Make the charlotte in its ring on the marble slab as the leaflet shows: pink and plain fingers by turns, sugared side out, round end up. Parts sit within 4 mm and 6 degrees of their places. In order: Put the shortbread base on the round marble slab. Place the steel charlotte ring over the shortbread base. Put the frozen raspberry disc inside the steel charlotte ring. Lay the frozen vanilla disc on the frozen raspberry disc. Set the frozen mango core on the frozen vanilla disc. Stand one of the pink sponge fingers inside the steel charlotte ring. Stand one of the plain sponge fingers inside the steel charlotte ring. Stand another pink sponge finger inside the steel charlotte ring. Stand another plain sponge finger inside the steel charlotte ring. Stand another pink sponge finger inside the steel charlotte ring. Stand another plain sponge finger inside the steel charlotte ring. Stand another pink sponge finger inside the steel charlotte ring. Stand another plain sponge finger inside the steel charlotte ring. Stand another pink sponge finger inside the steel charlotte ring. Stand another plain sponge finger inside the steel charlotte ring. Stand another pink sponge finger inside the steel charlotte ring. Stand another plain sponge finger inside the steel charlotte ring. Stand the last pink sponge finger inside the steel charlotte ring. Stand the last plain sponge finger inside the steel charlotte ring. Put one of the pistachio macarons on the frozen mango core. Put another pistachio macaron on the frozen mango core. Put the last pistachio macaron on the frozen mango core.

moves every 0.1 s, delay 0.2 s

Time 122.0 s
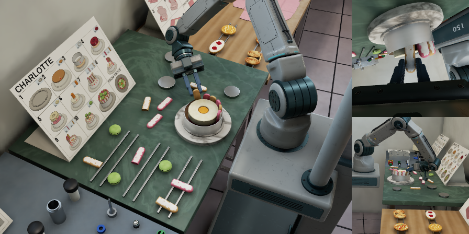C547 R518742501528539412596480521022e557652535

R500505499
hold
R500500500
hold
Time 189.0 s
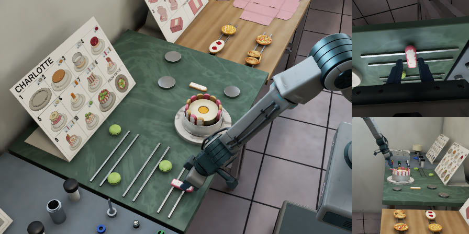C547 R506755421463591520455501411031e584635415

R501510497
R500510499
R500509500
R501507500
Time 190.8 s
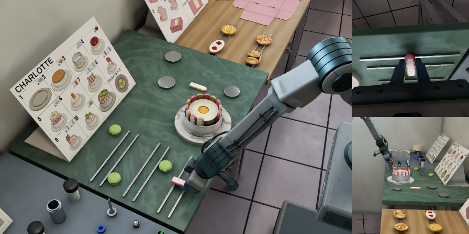C547 R506758421464591520456502410022e583636414

R513478532524472483500
R516477536527468480500
R517477538529466478500
R517477540530465476500
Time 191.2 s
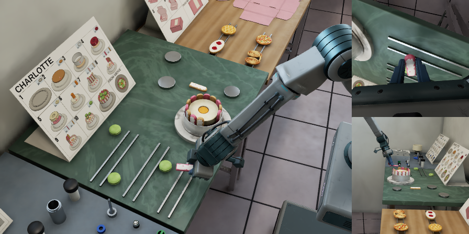C547 R512748432474589536494536407022e586632419

R517477541530466475500
R517477541531467473500
R516477541531467472500
R515479541532468472500
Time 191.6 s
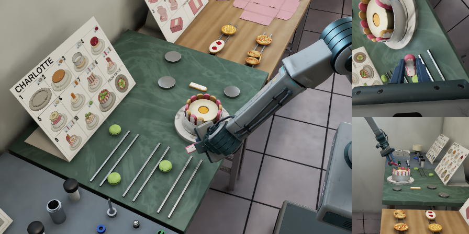C547 R519739448480578560550560438022e590629421

R515481541532470472500
R514484538530473473500
R512489534527477476500
R509497525521483482500
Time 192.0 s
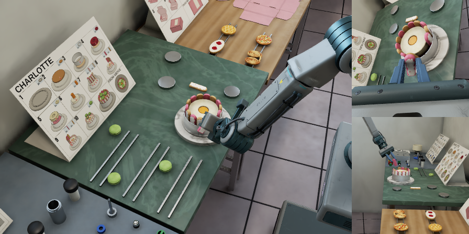C547 R525730465476555580589546495022e592627420

R506504516514489488500
R503505507507495494500
hold
hold
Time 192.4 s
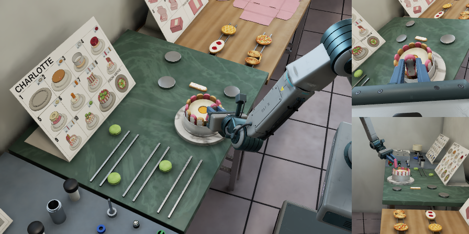C547 R529730474470540586595521524022e590629420

hold
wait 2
R499505500501500500500
R498510501502501499500
R498516501502502499500
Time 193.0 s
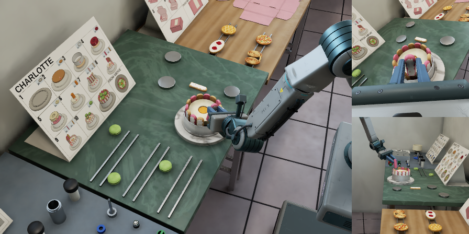C547 R529730474470539587595520524022e589630419

R498517502501503500500
R499516500
R500514498500501500500
R500516498
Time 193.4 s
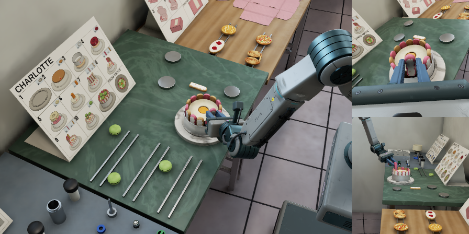C547 R528736474472538588596519522022e584634418

R500518500500501500500
R499516501
R500511501
R500505501
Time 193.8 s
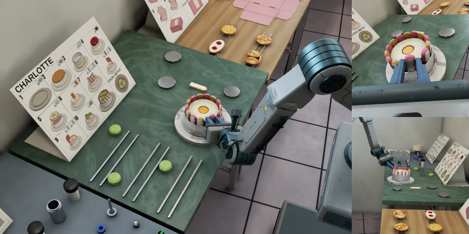C547 R528743474473538589596519521022e579639416

hold
R500500500
hold
R500500500500501500504
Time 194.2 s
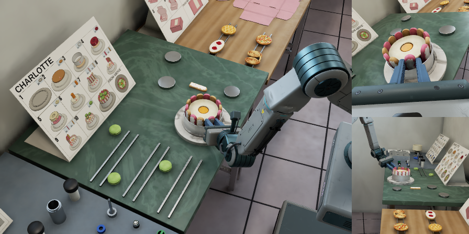C547 R528745474473538589596519521022e577641416

hold
hold
hold
hold
hold
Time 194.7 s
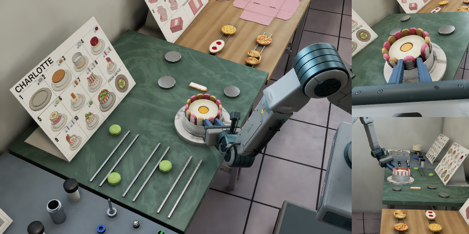C547 R528745474474538589596519520026e577642416

R500498500
R500495500
R499493500500499500500
R499494500
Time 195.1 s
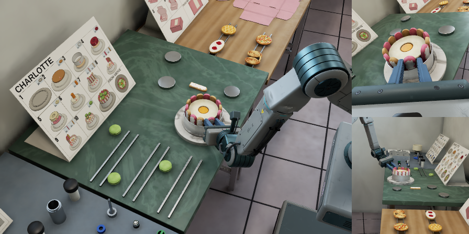C547 R528744474474538589596519520026e577642416

R498495500
R497495500
R496494499
R497492499
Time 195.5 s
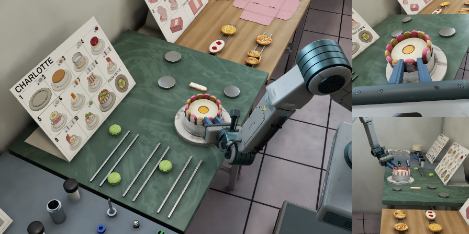C547 R527742474473538589596519521026e579640417

R498485500499501500500
R500479503497502501500
R502481511491508502500
R503488519484515504500
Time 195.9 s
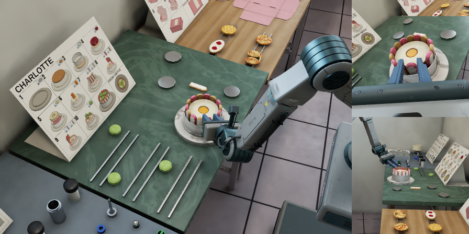C547 R526737474474538589596519520026e581637417

R503494526477521507500
R503497529473525510505
R503498531471527513500
R502500531470528515500
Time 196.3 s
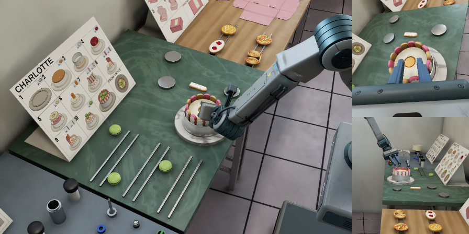C547 R528733482489558581596528492026e587631426

R501501532471529518500
R500502532472530521500
R498503533474530524500
R497504533476531526500
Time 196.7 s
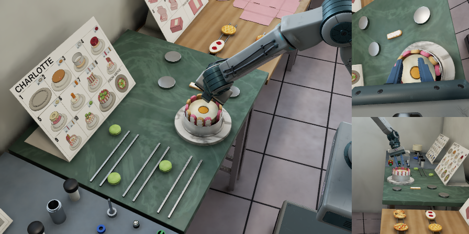C547 R529733495500585553575536444031e593627442

R496505534478531528500
R495507535480532530500
R495510536482531532500
R495513536485531532500
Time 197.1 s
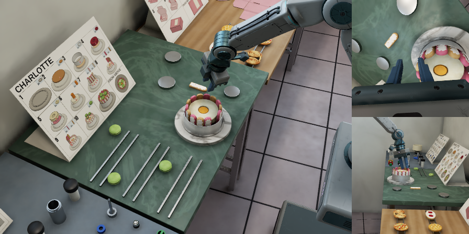C547 R528735509482594527528532409031e599626458

R495518536488530532500
R495524535491528530500
R497532530494524526500
R498537522496518520500
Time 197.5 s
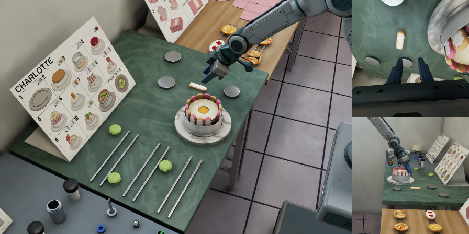C547 R526741524452584525476514404031e607629474

R498535512498511513500
R498528505499505507500
R499516500
hold
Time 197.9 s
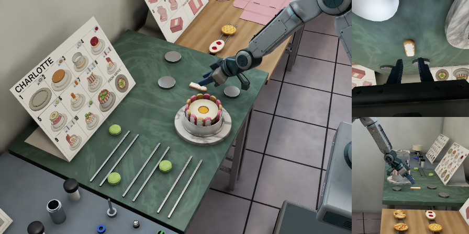C547 R525753532439572533453502412031e609640491

hold
hold
R500507500
R500513500
R500514500
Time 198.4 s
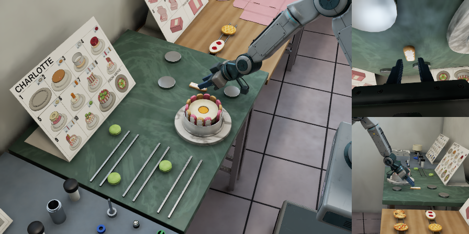C547 R525757532438571534452500412031e608643494

R500510500
R500505500
hold
hold
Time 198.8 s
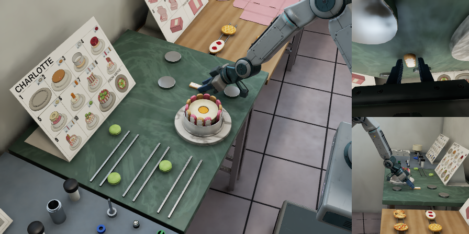C547 R525762532438571534452500412031e607647496

R500500499500500500491
hold
R500500500
hold
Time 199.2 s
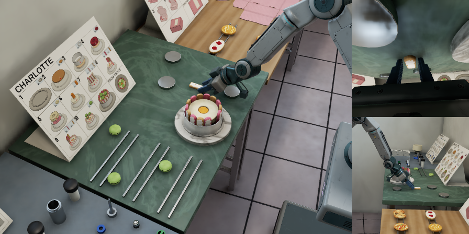C547 R525762532438571534452501412029e606647496

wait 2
R500492500
R500482499501499499500
R500471496502497498500
R499464491503494497500
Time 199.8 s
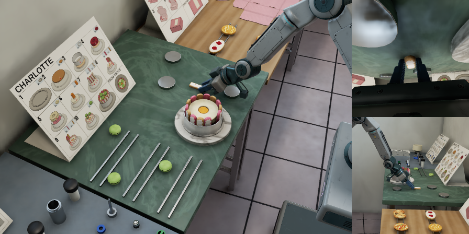C547 R525762532438571534452500412022e607646496

R498458481506486493500
R497456470509477488500
R498459460513469484500
R501465455517463481500
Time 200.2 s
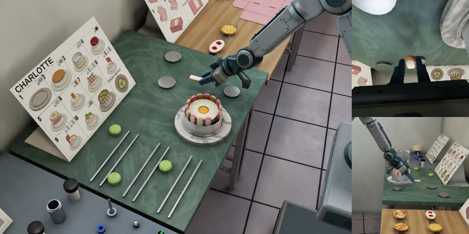C547 R524748528439573531461507408022e610636487

R505472454520460479500
R507478455521459479500
R509483457522459478500
R511486462524459478500
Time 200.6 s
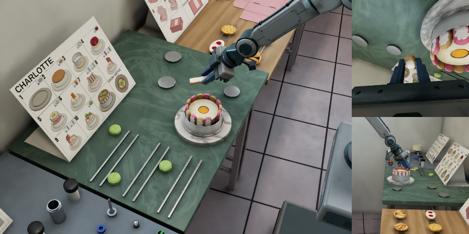C547 R524733511447582520513532406022e614625473

R512488465526459479500
R512490469528459480500
R512493472529460481500
R510494475530461482500
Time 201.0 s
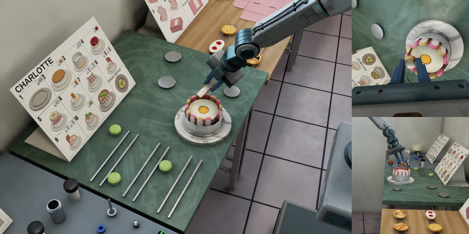C547 R528727495462590522571544445022e616619461

R508496476531462483500
R505497478532463485500
R502500479530466488500
R500502481526471491500
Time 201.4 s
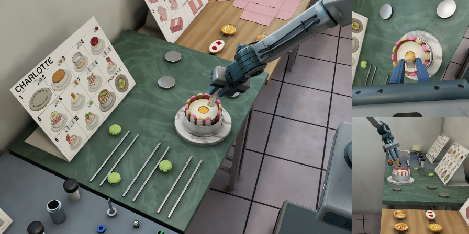C547 R532724485469586541595530510022e616616449

R499504486520479494500
R499505491514486496500
R499504495507493498500
hold
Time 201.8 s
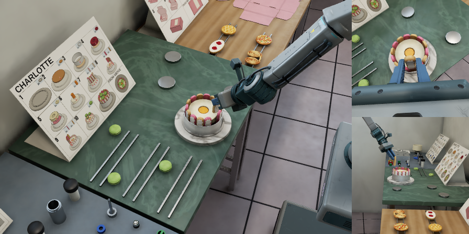C547 R532724477460573556584504554022e614616443

hold
hold
hold
R500500501500499500500
hold
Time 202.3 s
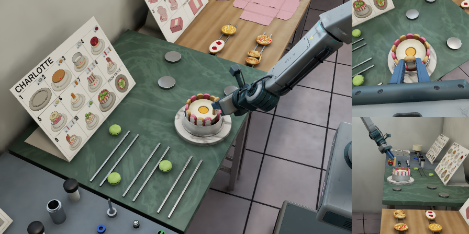C547 R532725475458570558581499559022e612616442

R501500501500500500500
hold
hold
hold
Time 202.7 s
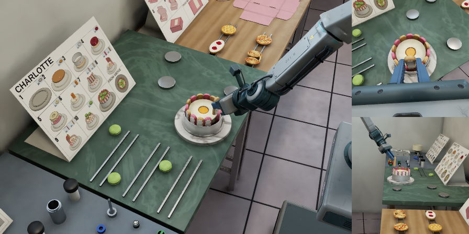C547 R532725476458570557580499560022e613616442

R500504500
R500509500501501500500
R500517500
R500522500e481510509
R499523501
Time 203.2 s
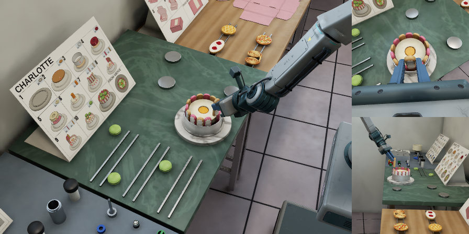C547 R532728476458570558581499559022e611617443

R499521502
R500516500
R501513498
R501512499
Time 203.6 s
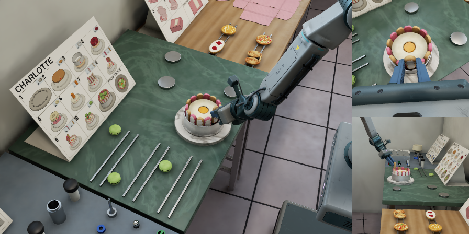C547 R532737476459570558581499559022e604621446

R500512500
R500508501
hold
hold
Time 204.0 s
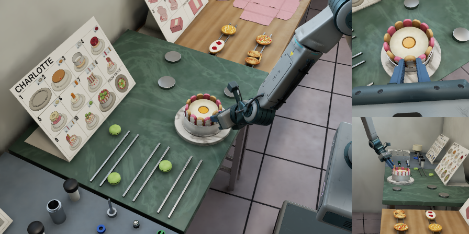C547 R532742476458570558581499559022e599623448

hold
hold
R500500500500500500504
hold
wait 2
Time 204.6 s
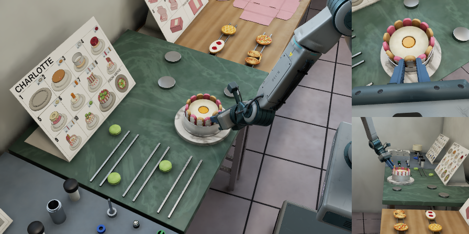C547 R532742476458570558581499559026e599624448

hold
hold
hold
hold
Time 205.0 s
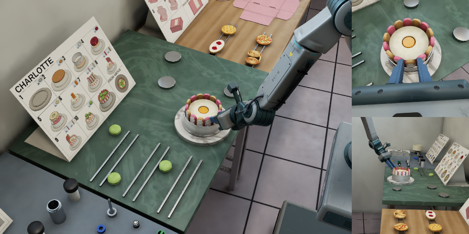C547 R532742476458570558581499559026e599624448

hold
hold
hold
hold
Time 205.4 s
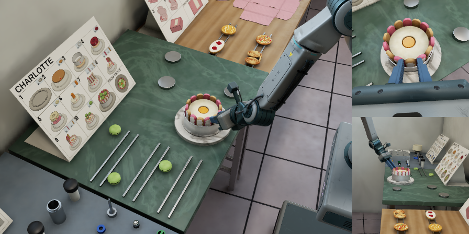C547 R532742476458570558581499559026e599624448

hold
hold
hold
hold
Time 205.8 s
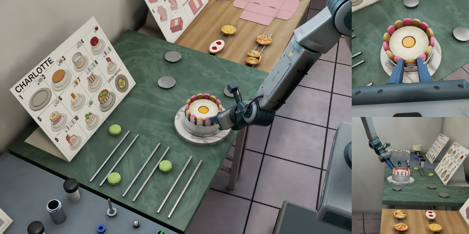C547 R532742476458570558581499559026e599624448

hold
hold
R500493500
R500485501
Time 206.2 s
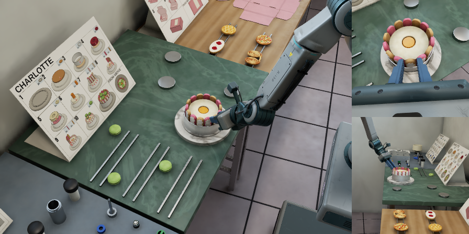C547 R532742476458570558581499559026e599624448

R500476500
R499474499498502501500
R493483495492508504500
R487495491486516508521
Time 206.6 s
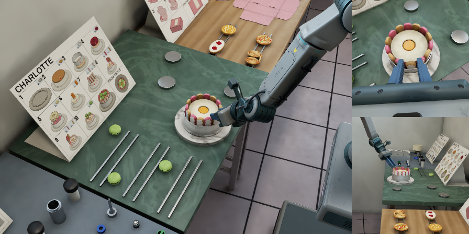C547 R532737476458570558581499559026e603621446

R480506485479525512500
R476510481475532514500
R474513479472537514500
R473514478472539513500
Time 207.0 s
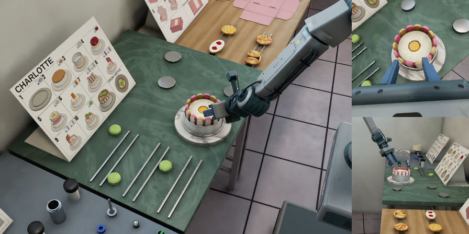C547 R527733473462575554590517540047e605620446

R472515478473542512500
R472515477475543510500
R473515477476544508500e473523511
R473515477477545506500
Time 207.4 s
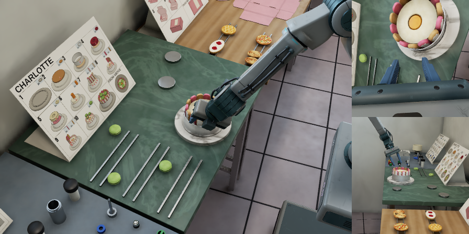C547 R516739464472587541589539477047e595626449

R473516478478546504500
R473516477480546503500
R473517477482547501500
R474516478484546499500
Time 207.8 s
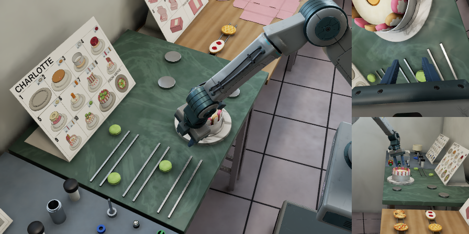C547 R505745455484596525551529419047e584636452

R476517480486543497500
R479516482489538496500
R484514487492529497500
R489511490495519498500
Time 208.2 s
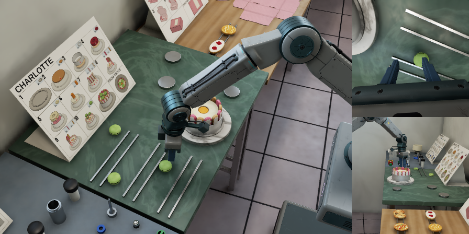C547 R494752446495600509490508401047e572649451

R495506496497510499500
hold
hold
hold
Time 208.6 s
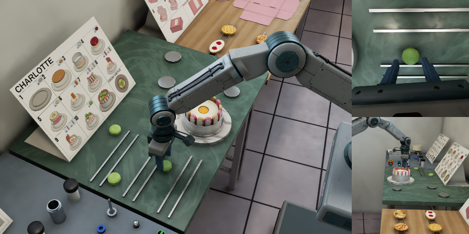C547 R489756442500600501461501408047e566657449

R500506500
R500512500
R500515500
R500512500
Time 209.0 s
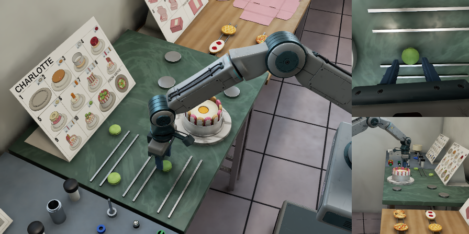C547 R489757442500600501460501408047e566657450

R500509500
R500507500
R500504500
hold
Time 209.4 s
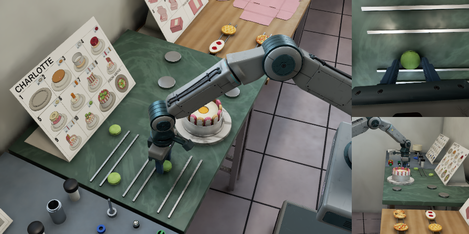C547 R489762442500600501460501408047e565660450

hold
R500500500500500500491
hold
hold
